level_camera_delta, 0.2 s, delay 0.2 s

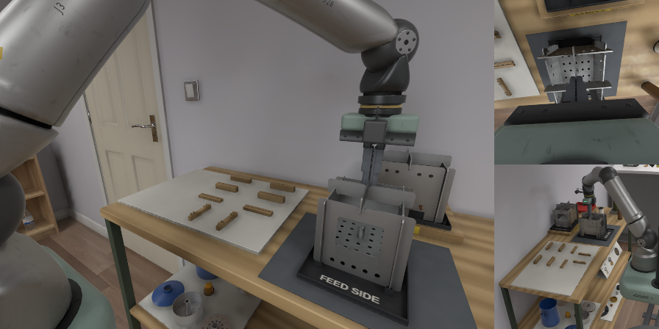R 226 151 390, 1 100 0, 83 -1 -56, 1. Base. Camera 304, -1 29 96, 100 2 0

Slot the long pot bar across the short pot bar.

R500505499500500500499 B500500500
